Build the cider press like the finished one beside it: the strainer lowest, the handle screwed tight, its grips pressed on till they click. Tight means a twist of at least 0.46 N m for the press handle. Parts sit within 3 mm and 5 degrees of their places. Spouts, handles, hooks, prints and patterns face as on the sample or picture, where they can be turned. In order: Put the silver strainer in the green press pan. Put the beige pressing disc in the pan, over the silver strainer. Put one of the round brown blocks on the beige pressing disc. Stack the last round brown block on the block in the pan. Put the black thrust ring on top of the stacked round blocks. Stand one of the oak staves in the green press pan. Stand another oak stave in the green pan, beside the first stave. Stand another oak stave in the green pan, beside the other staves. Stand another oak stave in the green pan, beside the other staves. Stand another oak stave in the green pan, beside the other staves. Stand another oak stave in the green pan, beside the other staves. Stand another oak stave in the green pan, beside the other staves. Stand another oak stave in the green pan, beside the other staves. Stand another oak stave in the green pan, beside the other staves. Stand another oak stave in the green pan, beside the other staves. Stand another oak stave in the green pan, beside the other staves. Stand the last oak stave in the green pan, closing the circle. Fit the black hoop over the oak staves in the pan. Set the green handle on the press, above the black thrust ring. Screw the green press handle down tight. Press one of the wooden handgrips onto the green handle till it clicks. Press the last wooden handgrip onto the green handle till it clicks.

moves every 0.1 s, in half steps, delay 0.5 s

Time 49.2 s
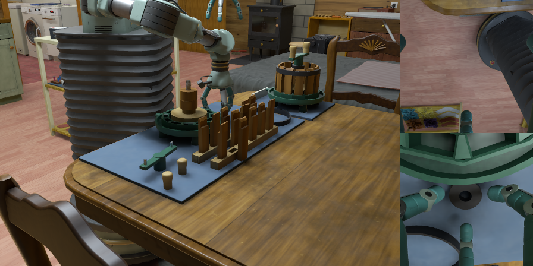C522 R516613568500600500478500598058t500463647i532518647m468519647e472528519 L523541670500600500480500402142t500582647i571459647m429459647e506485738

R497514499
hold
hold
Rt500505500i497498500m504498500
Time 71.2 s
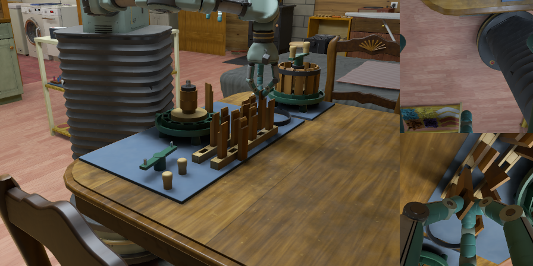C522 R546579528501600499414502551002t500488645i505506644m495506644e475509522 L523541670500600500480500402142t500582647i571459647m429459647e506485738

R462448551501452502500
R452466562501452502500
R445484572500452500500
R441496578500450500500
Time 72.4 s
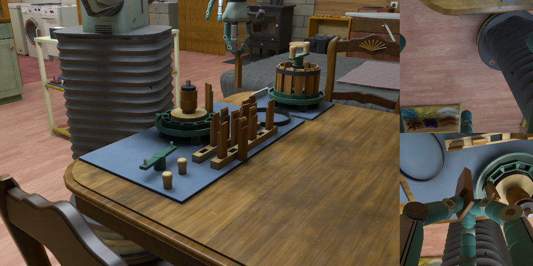C522 R526557556501600500405501468002t500489645i505506644m495506644e466493518 L523541670500600500480500402142t500582647i571459647m429459647e506485738

R429520495503452501500
R427522472501452502500
R426524455500452500500
R432530448500456500500
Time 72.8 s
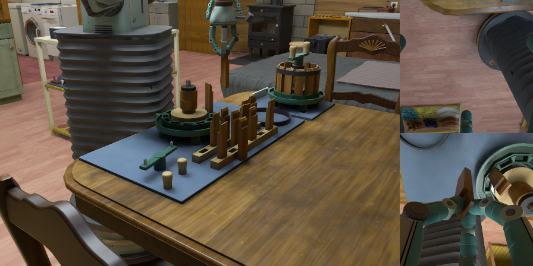C522 R516561567501600500418501442002t500489645i505506644m495506644e466493518 L524541670500600500480500402142t500582647i571459647m429459647e506485738

R450542459502468499500
R471550476
R487540491
hold
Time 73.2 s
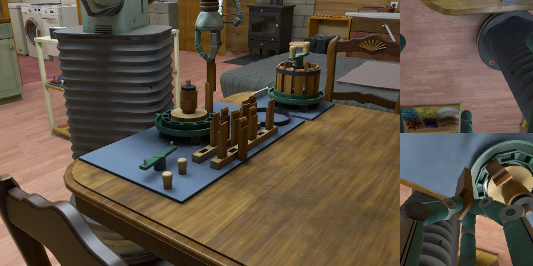C522 R505565565501600501438501421002t500489645i505506644m495506644e458495512 L523541670500600500480500402142t500582647i571459647m429459647e506485738

hold
hold
hold
hold
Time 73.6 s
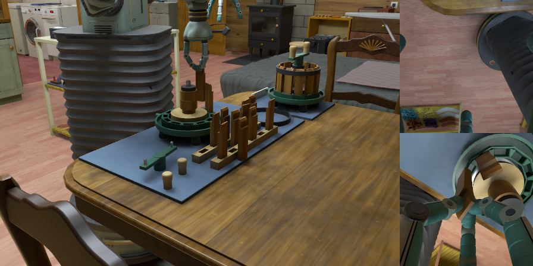C522 R498573559501600502450502413002t500489645i505506644m495506644e452500507 L523541670500600500480500402142t500582647i571459647m429459647e506485738

hold
hold
R499500498
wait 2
R497498499
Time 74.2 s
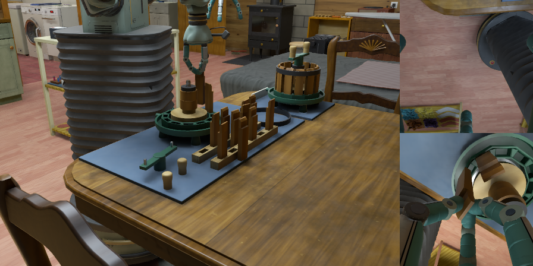C522 R498574559501600502450502413002t500489645i505506644m495506644e452501507 L523541670500600500480500402142t500582647i571459647m429459647e506485738

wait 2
R498502492499498498500
R498506486
R499514483
R499520487
R498528492
R498534496
R499534498
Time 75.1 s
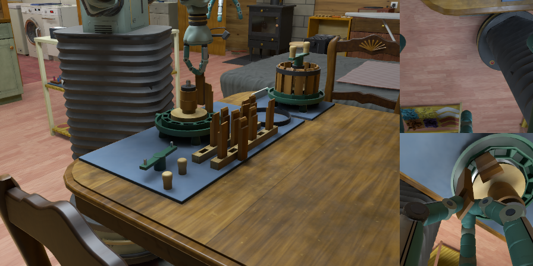C522 R498574559501600502450502413002t500489645i505506644m495506644e452501507 L523541670500600500480500402142t500582647i571459647m429459647e506485738

R497532499
hold
hold
R498500501
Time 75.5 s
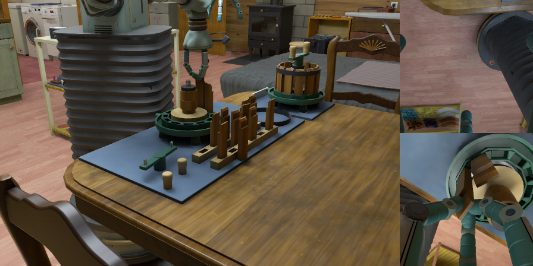C522 R498579557502600501451502413002t500489645i505506644m495506644e451504506 L523541670500600500480500402142t500582647i571459647m429459647e506485738

hold
hold
Rt500516491i483488487m517488487
R497498499t500501500i499500500m501500500
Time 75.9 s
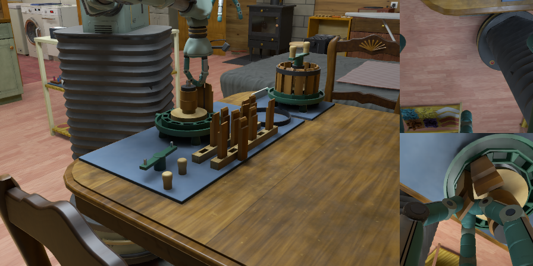C522 R498583557501600501451502413002t500489645i505506644m495506644e451506506 L523541670500600500480500402142t500582647i571459647m429459647e506485738

Rt500498500i501501500m499501500
Rt500498500i502501500m498501500
Rt500497499i503501499m497501499
Rt500495499i506502500m493503500
Rt500493500i508502501m492503501
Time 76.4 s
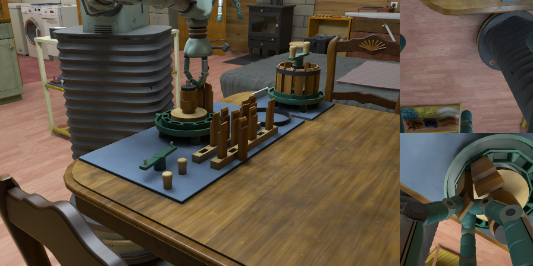C522 R498584557502600501451502413004t500488646i506506644m495506645e452506506 L523541670500600500480500402142t500582647i571459647m429459647e506485738

Rt500496501i508502502m492502502
hold
Rm497500501
R497488499
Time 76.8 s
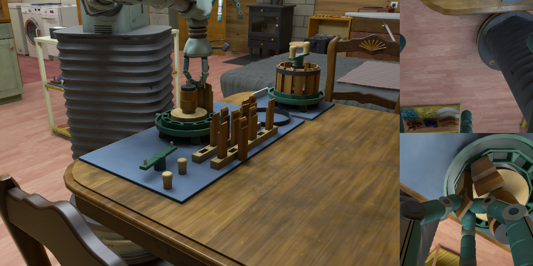C522 R498584557502600501451502413011t500483646i509508644m491508644e452506506 L523541670500600500480500402142t500582647i571459647m429459647e506485738

R499470498i501500501m499500500
R503448496500496500500m499500500
R507428492500492500500
R518426481500482500500t500499500i502501500m498501500
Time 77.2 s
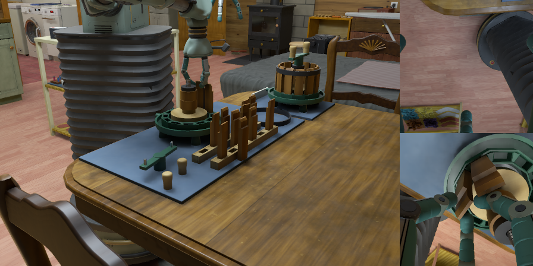C522 R498584557502600501451502413023t500479647i516510646m484510646e452506506 L523541670500600500480500402142t500582647i571459647m429459647e506485738

R531440468500470500500e497460508
R542462458498458501500
R551480452498454501500
R552492450500452500500
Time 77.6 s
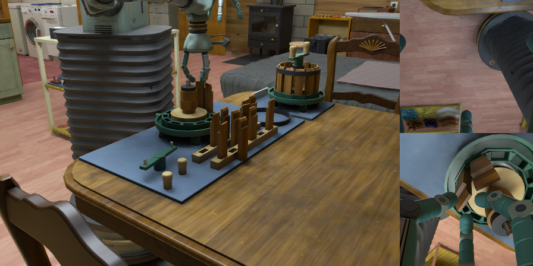C522 R499577556502600501452502412024t500479647i517510647m483510646e450502506 L523541670500600500480500402142t500582647i571459647m429459647e506485738

R552502450500450500500
R552512450500450500500
R552520450499450498500
R552526450499450498500
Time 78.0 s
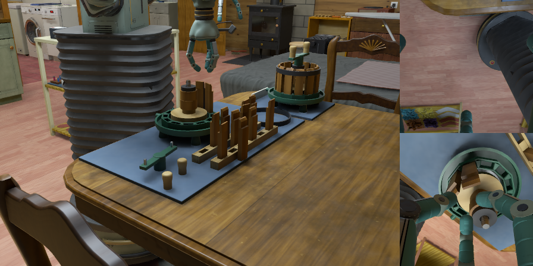C522 R504569551501600501468502405027t500479647i519511647m481511646e450498507 L523541670500600500480500402142t500582647i571459647m429459647e506485738

R550528450500450500500
R551528452500450500500
R550528450500450500500
R551528452499450498500
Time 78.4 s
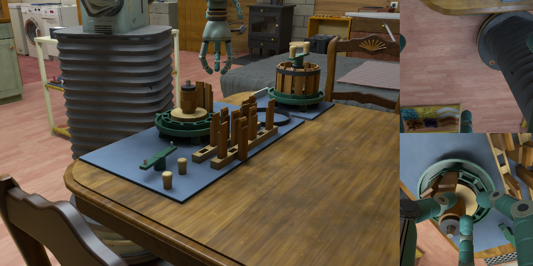C522 R515570542500600502500502400028t500478647i519511647m481511646e454497509 L523541670500600500480500402142t500582647i571459647m429459647e506485738

R550528450499450498500
R545532455499456498500
R537540461500464500500
R525538473500474500500
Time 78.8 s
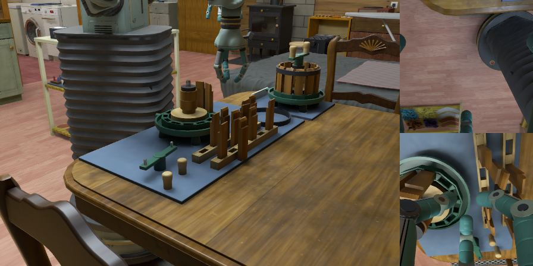C522 R523575534499600502526502403028t500478647i519511647m481511646e458499510 L523541670500600500480500402142t500582647i571459647m429459647e506485738

hold
hold
R499500498
hold
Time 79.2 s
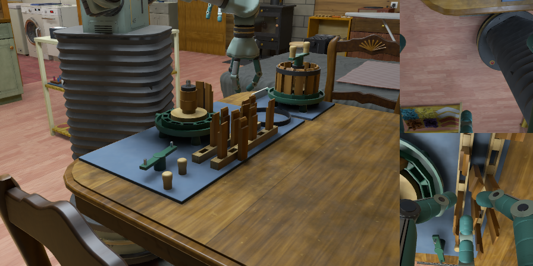C522 R532581526499600502553502415028t500478647i519511647m481511646e465504515 L523541670500600500480500402142t500582647i571459647m429459647e506485738

hold
R497506499
R498516501500498500500
R498532501
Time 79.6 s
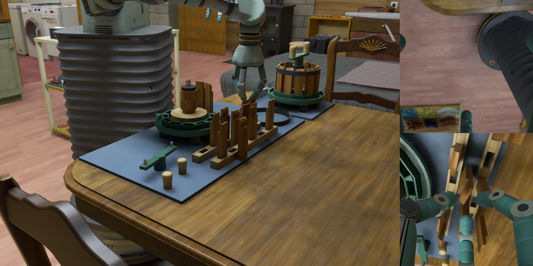C522 R534584524499600502559502419028t500478647i519511647m481511646e467506516 L523541670500600500480500402142t500582647i571459647m429459647e506485738

R498544501500496500500
R497542499
R497534499
R497518499499498498500
hold
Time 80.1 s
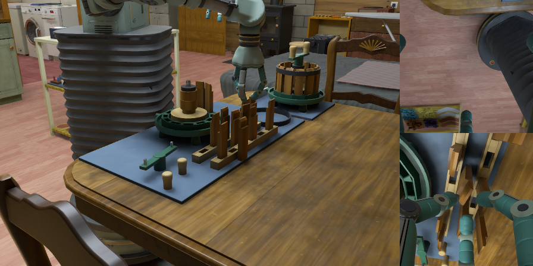C522 R534586524499600501559502419028t500478647i519511647m481511646e468507516 L523541670500600500480500402142t500582647i571459647m429459647e506485738

hold
Rt500505500i496498500m503498500
Ri496497500m504498500
Rt500505500i496497500m504498500
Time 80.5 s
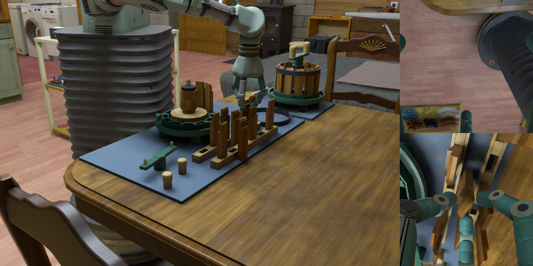C522 R534593524498600501560502420028t500478647i519511647m481511646e469511516 L523541670500600500480500402142t500582647i571459647m429459647e506485738

Rt500505500i495497500m504498500
Rt500505500i495497500m504498500
Rt500505500i495497500m504498500
Rt500501500i497498500m504497500
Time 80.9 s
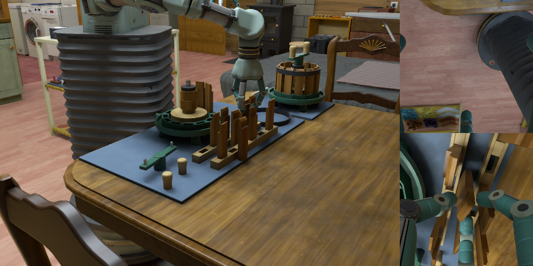C522 R534594524499600501561501421027t500479647i519511647m481511646e469511516 L523541670500600500480500402142t500582647i571459647m429459647e506485738

Rt500500499i500500499m504497500
Rm505496500
Rm505496499
Rm506496499
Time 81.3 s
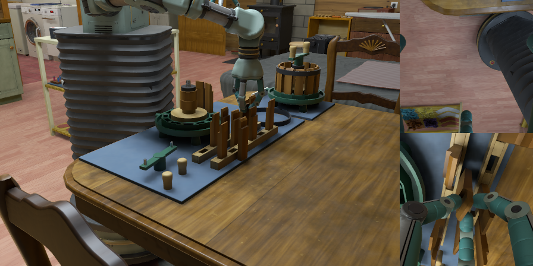C522 R534594524499600501561501421014t500486647i513508647m486508647e468511516 L523541670500600500480500402142t500582647i571459647m429459647e506485738

Rm506496499
Rt500508497i492495496m509494494
Rt500520489i478487485m523486482
Rt500529481i467481472m532479467
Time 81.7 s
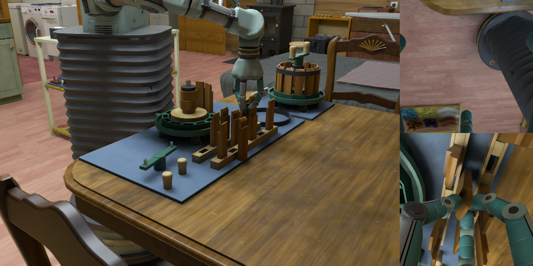C522 R534594524499600501561501421012t500485647i512507647m489507648e468511516 L523541670500600500480500402142t500582647i571459647m429459647e506485738

Rt500531478i469481470m532478465
R498496501t500530479m531478466
R498484501m531478466
R497468499t500529480
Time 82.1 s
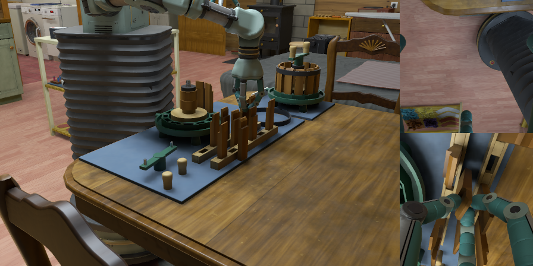C522 R534594524499600501561501421006t500486647i510506645m495505647e468511516 L523541670500600500480500402142t500582647i571459647m429459647e506485738

R497440499
R497414499
R499392498
R497384499
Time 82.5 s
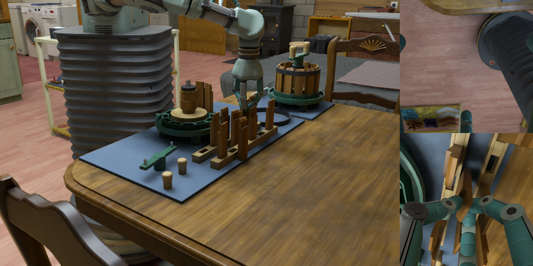C522 R534594524499600501561501421002t500488645i507505644m497506645e468511516 L523541670500600500480500402142t500582647i571459647m429459647e506485738

R492382502
R484386508501504502500
R464400521501510502500
R442416536500516500500
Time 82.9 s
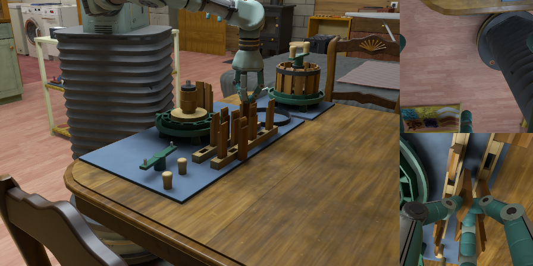C522 R534583524499600501561501421002t500488645i507505644m497506645e467504516 L523541670500600500480500402142t500582647i571459647m429459647e506485738

R417434550500522500500
R402444559500526500500
R393450565500528500500e430470473
R391452569501530502500e432474477
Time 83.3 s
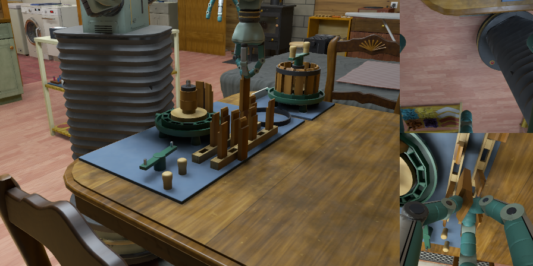C522 R534566524499600501560501420002t500488645i507505644m497506645e465496516 L523541670500600500480500402142t500582647i571459647m429459647e506485738

R389456569501530502500e434480478
R389460569501530502500e442488480
R393474568501530502500e450496482
R399496567503530501500e462504485
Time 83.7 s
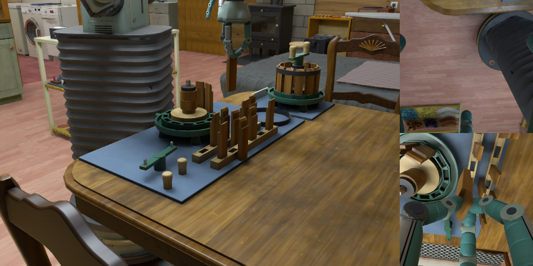C522 R522554532499600501551501414002t500488645i507505644m497506645e454489512 L523541670500600500480500402142t500582647i571459647m429459647e506485738

R424538560503530501500
R454576552501530502500
R477606546501530502500
R489618543501530502500
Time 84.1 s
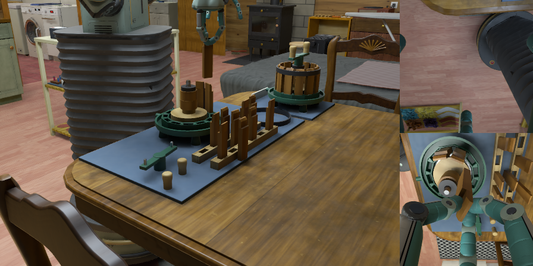C522 R503546543500600501535501406002t500488645i507505644m497506645e442485508 L523541670500600500480500402142t500582647i571459647m429459647e506485738

R494614534502526499500
R494600525502520499500
R495566513
R496532506
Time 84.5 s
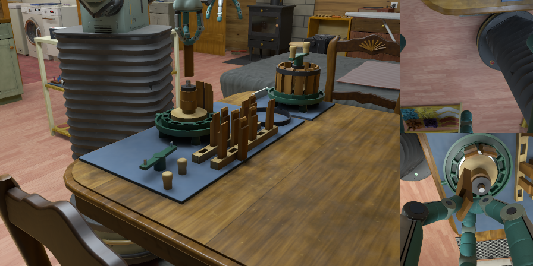C522 R490551554500600501518501402002t500488645i507505644m497506645e438487505 L523540670500600500480500402142t500582647i571459647m429459647e506485738

hold
hold
hold
R500500496499504498500
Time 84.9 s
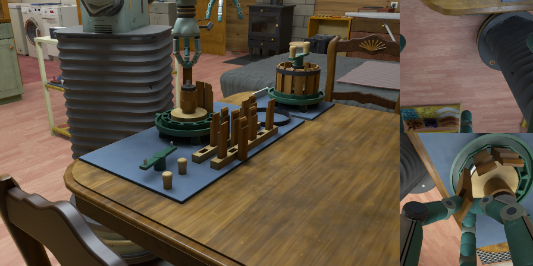C522 R488572561499600502501502400002t500488645i507505644m497506645e447498505 L524541670500600500480500402142t500582647i571459647m429459647e506485738

R501504493501508497500
R503510488501512497500
R504514485501514497500
R503518488
R501522493502506499500
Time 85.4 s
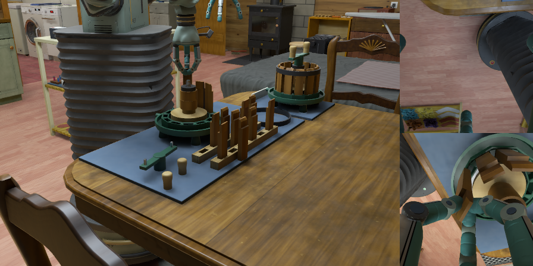C522 R488575561500600502500502400002t500488645i507505644m497506645e447499505 L523541670500600500480500402142t500582647i571459647m429459647e506485738

R499528498
R497532499
R497530499
R497524499
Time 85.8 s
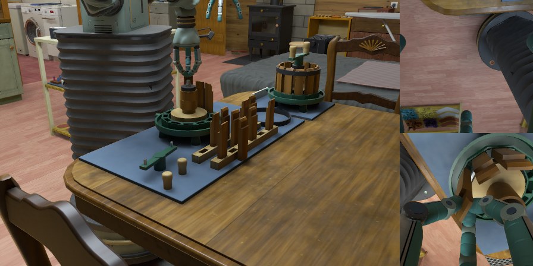C522 R489577559501600502494502400002t500488645i507505644m497506645e446501504 L523541670500600500480500402142t500582647i571459647m429459647e506485738

R498514501
hold
hold
hold
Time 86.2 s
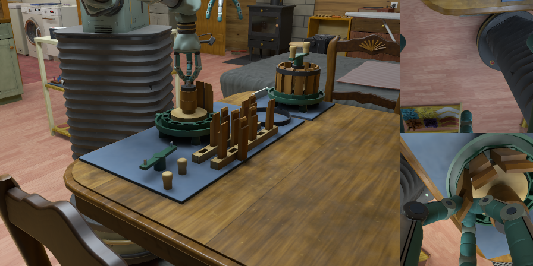C522 R490581559501600503492503400002t500488645i507505644m497506645e447503504 L523541670500600500480500402142t500582647i571459647m429459647e506485738

R497498499t500523486i476485480m525482477
Rt500508496i491494494m510493493
Rt500499500i501500500m499500500
Rt500498500i502501500m498501500
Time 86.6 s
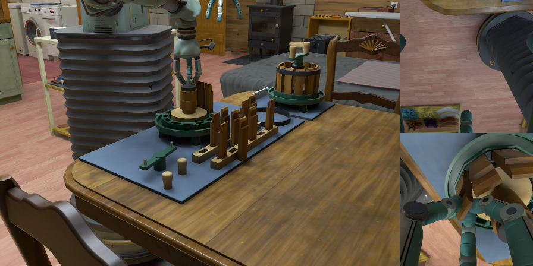C522 R489584559501600503492503400002t500488645i507505644m497506645e447505504 L523541670500600500480500402142t500582647i571459647m429459647e506485738

Rt500497500i502502500m497501500
Rt500497500i503502500m497502500
Rt500494500i506503501m489504500
Rt500494500i506503502m488504501
Rt500498500i506502502m491502501
Rm495501501
